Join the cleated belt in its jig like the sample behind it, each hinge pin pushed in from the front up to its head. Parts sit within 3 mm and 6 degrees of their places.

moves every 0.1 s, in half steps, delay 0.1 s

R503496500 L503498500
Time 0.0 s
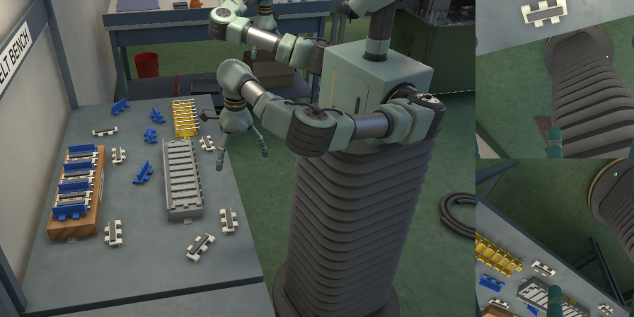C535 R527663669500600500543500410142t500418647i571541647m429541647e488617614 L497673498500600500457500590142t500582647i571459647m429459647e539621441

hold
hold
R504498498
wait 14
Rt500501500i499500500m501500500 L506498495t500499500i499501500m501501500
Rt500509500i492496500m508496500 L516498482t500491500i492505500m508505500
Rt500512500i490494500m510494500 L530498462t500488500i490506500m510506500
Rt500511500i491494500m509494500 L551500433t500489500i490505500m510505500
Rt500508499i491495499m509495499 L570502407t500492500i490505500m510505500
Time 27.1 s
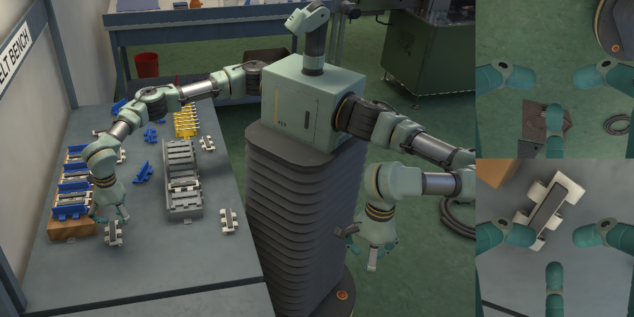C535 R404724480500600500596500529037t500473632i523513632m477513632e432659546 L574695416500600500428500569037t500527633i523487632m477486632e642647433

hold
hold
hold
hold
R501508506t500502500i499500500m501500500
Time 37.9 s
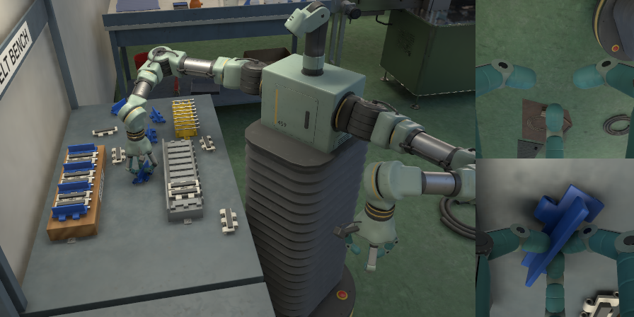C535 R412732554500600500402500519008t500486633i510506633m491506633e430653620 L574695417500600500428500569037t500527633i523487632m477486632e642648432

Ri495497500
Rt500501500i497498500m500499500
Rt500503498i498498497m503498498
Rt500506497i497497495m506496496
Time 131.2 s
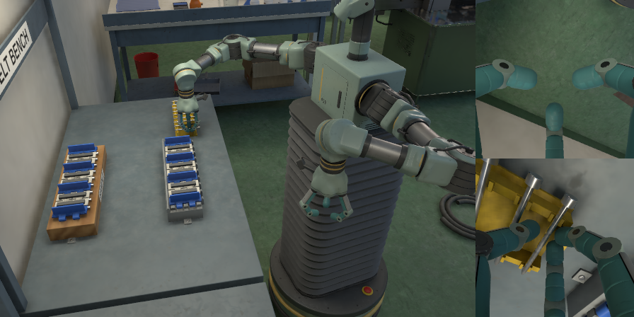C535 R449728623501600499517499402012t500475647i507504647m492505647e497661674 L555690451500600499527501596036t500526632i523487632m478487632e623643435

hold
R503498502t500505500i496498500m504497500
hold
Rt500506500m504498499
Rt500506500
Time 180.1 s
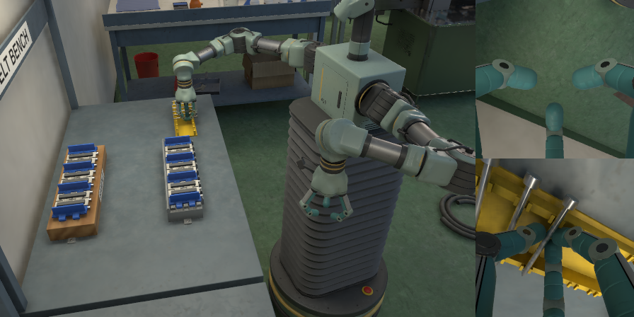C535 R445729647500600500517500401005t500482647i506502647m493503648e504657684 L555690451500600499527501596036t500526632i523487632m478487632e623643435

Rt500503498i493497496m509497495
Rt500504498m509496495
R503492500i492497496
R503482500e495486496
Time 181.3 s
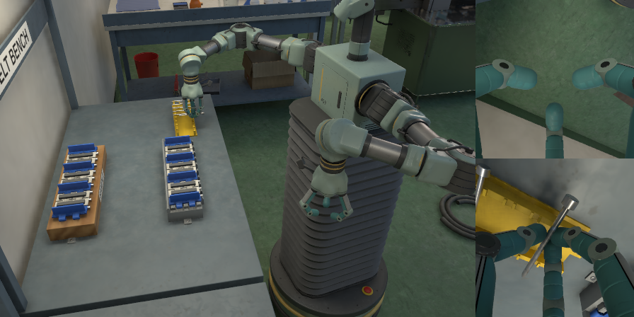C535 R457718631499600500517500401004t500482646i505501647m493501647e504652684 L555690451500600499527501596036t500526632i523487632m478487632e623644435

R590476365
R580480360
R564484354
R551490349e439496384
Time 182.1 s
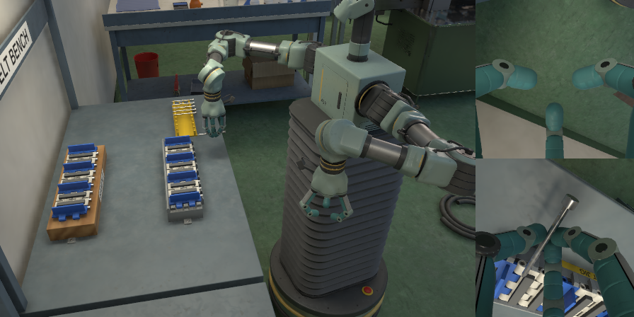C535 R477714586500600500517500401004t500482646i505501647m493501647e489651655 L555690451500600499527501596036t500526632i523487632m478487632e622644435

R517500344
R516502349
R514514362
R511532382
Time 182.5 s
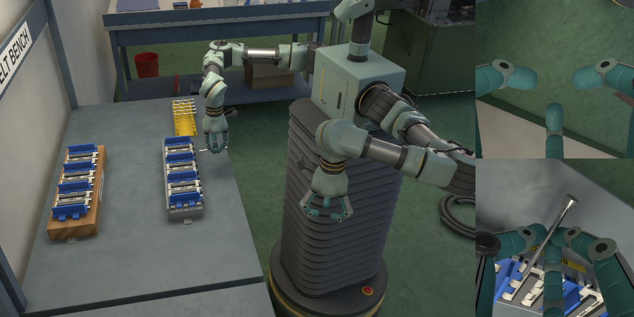C535 R480714556500600500518500402004t500482646i505501647m493501647e484653623 L555690450500600499527501596036t500526632i523487632m478487632e623644435

R510546415
R507550453
R503538482
R501522498
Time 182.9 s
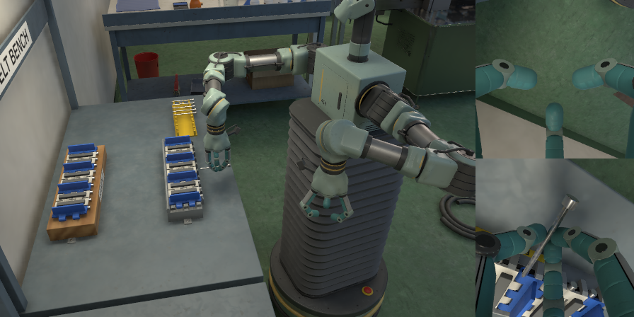C535 R481721542500600500518500402004t500482646i505501647m493501647e485657613 L555690450500600500527500596036t500526632i523487632m478487632e623644435

hold
hold
hold
hold
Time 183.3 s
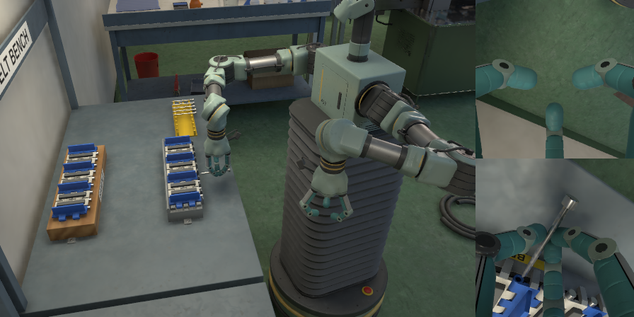C535 R481724541500600499518499402004t500482646i505501647m493501647e486659612 L555690451500600499527501596036t500526632i523487632m478487632e623644435

hold
hold
R501498506
hold
hold
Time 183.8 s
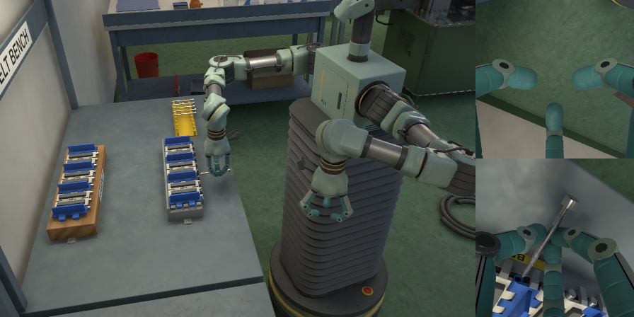C535 R481724541500600499518499402004t500482646i505501647m493501647e486659612 L555690450500600499527501596036t500526632i523487632m478487632e623644435

hold
R493500500501502498500
R482504497501504498500
R475504497
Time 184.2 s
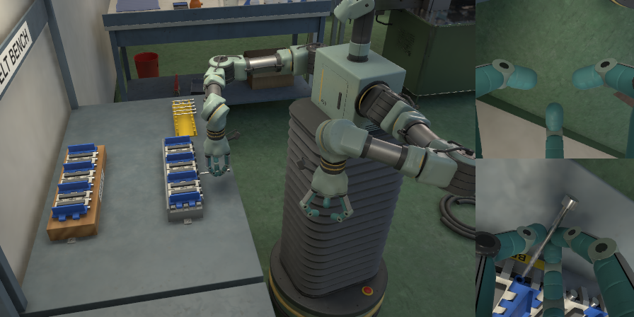C535 R481724541500600500517500402004t500482646i505501647m493501647e486659612 L555690450500600499527501596036t500526632i523487632m478487632e623644435

R472502497
R470498498
R468496496
R465496497
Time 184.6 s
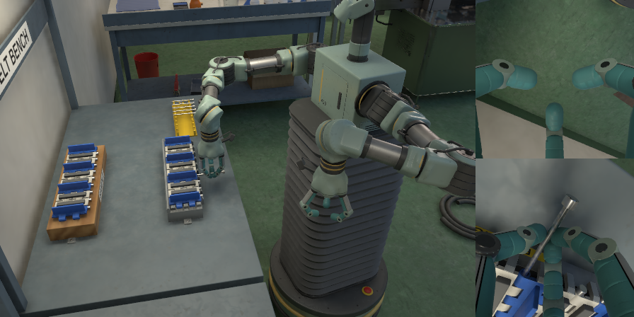C535 R475725540501600500516500401004t500482646i505501647m493501647e486659610 L555690450500600499527501596036t500526632i523487632m478487632e623644435

R470496498
R478498499
hold
Rt500503499i493498497m507498497
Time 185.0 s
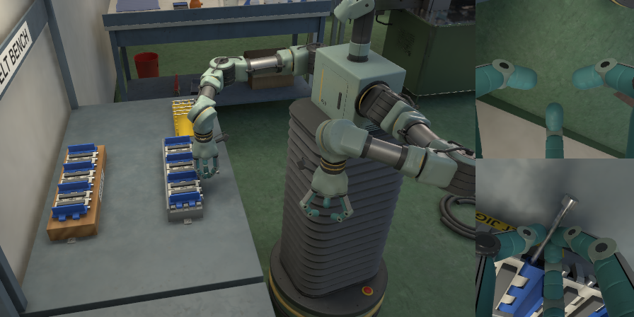C535 R471725539501600500516500401004t500482646i506501647m494502647e486659608 L555690450500600499527501596036t500526632i523487632m478487632e623644435

R495498504i492498496m507497496
hold
hold
Rt500498499i500503500m499500500
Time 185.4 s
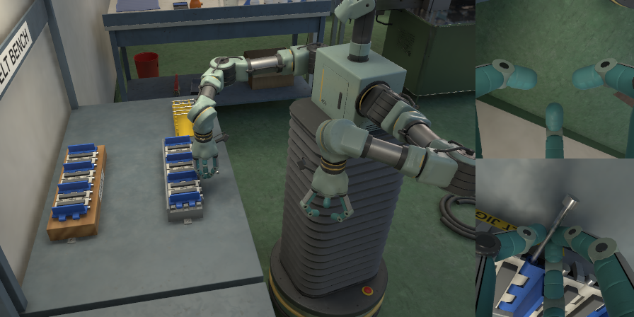C535 R471725539500600500517500401004t500482646i506501647m495502647e486659608 L555690450500600499527501596036t500526632i523487632m478487632e622644435

Rm499500500
Ri500503500
Rt500497500i500502500m499499500
Rt500496501m499498500
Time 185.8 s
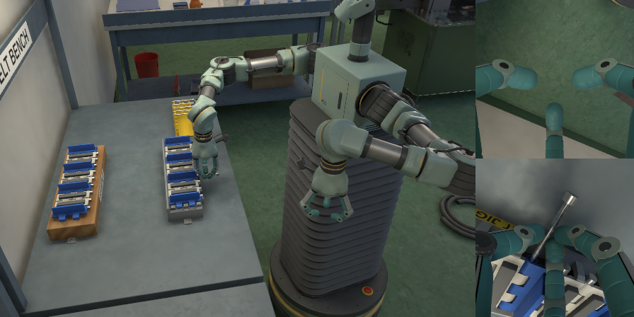C535 R471725539500600500517500401007t500481645i509504648m495503647e486659608 L555690450500600499527501596036t500526632i523487632m478487632e622644435

hold
Ri498500499m498498500
Rm497498500
Rm496499501
Rm496499501
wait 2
R504486505499502504500m496498501
R514474508498502513500m495498501
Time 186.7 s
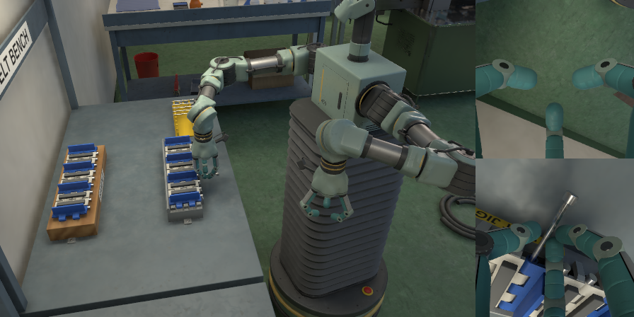C535 R471725539500600500517500401010t500477646i509504648m496502647e486659608 L555690450500600499527501596036t500526632i523487632m478487632e622644435

R540468517496500522500i498500499m495498501
R568472525493500530500m499501500
R587480533494498532500t500499500m501503499
R589490535494498535500m502503499
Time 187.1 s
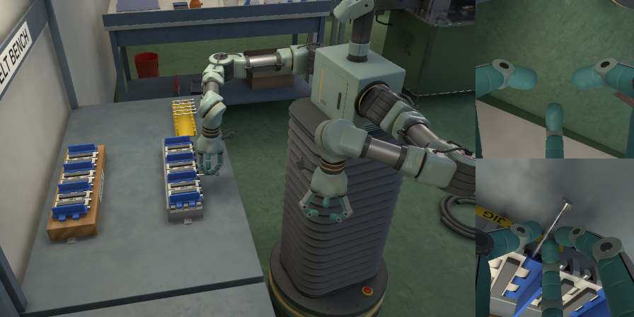C535 R475721541490599498517500401011t500477646i508504647m491500648e485656613 L555690450500600500527500596036t500526632i523487632m478487632e622644435

R573506526495498534500t500499501
R551520518496500529500m501502499
R529532508496500519500
R512534504
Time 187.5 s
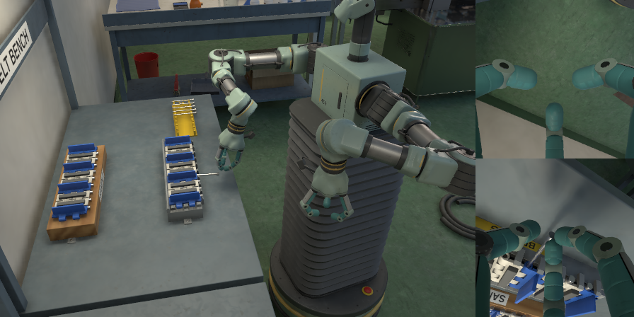C535 R488722546469595495517500402012t500476647i508504647m493503647e485655615 L555690450500600499527501596036t500526632i523487632m478487632e622644435

R499526502
R490512500
R480502500
R471498499
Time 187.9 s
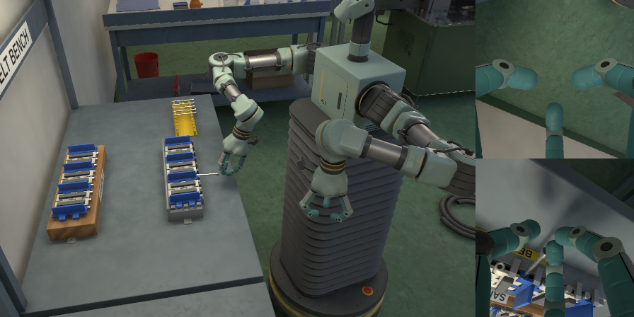C535 R488726546466594494517500402012t500476647i508504647m493504647e485658615 L555690450500600500527500596036t500526632i523487632m478487632e622644435

R467494498
R464492496
R455492494m498500501
R448492494m499500501
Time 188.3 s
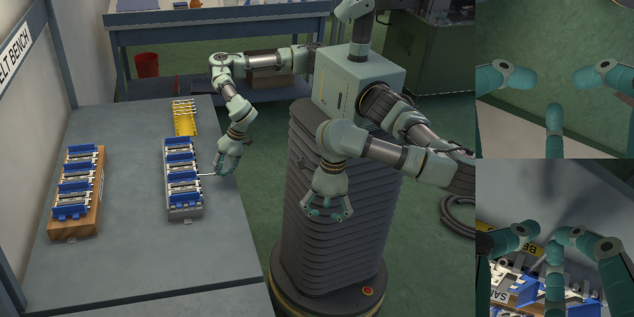C535 R482726545466594494517500402011t500476647i508504647m494504646e485658616 L555690450500600499527501596036t500526632i523487632m478487632e622644435

R437494491m497500502
R438496490m497501502
R447498491m498500501
R460496493m500500499
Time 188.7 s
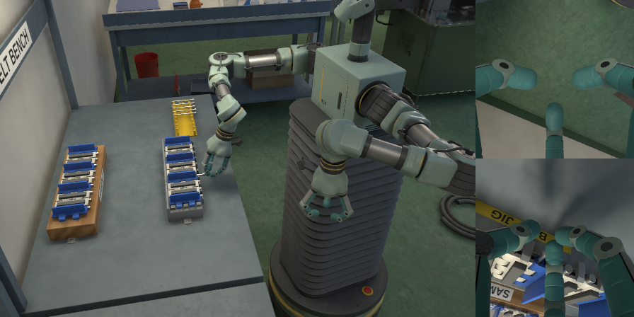C535 R472725543467594494517500402013t500476647i508504647m492504648e485658616 L555690450500600499527501596036t500526632i523487632m478487632e622644435

R477496498m501500499
Rm501500499
Rm498500501
Rm495500502
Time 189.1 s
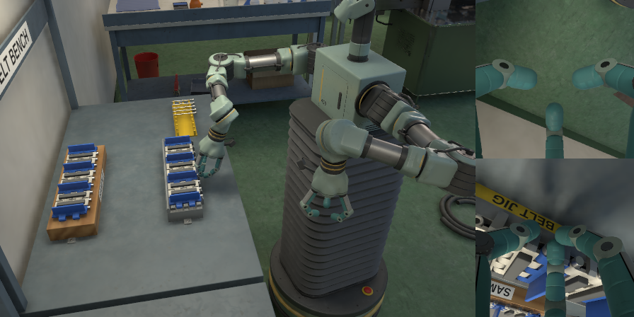C535 R468725542467594494518500402011t500476647i509504647m495504646e485658615 L555690450500600499527501596036t500526632i523487632m478487632e623644435

Rm493500503
Rm490500504
Rm488500505
Rm486501505
R505498506m484501505
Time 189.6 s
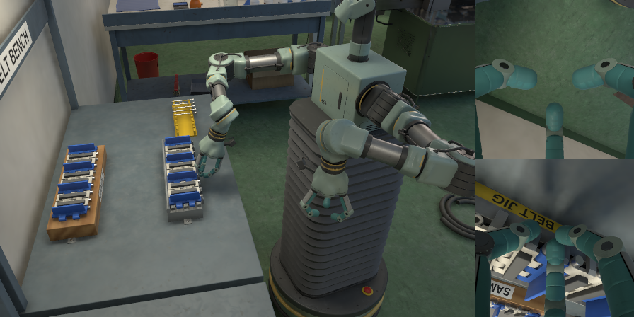C535 R468725542467594494518500402011t500476647i509504647m495504646e485658615 L555690450500600499527501596036t500526632i523487632m478487632e622644435

R521496515501500496500m483501505
R530482530502502487500m483502505
R532458548506502472500m488501503e495468534
R521442570506500468500m500500499
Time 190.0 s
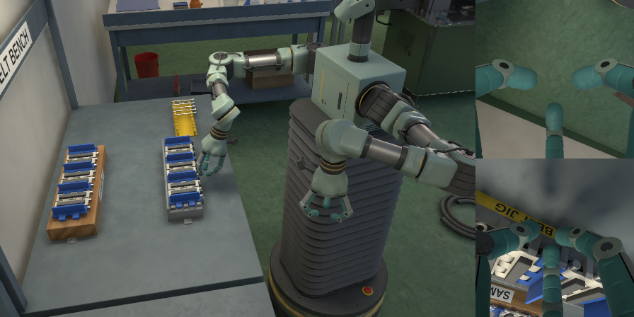C535 R471724544470595495518500402019t500476647i508504647m481505651e485658617 L555690450500600500527500596036t500526632i523487632m478487632e622644435

R503444591504500471500m506500498
R487464617502500480500
R473482639502500484500
R468494657503500485500
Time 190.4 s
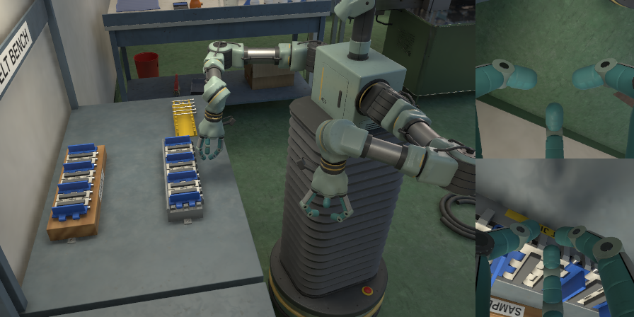C535 R471716563487599497517500402017t500475647i508504647m485505649e485651635 L555690450500600500527500596036t500526632i523487632m478487632e623643435

R464500665503500485500
R464502669503500485500
R462502668502500487500
R461504667503500490500
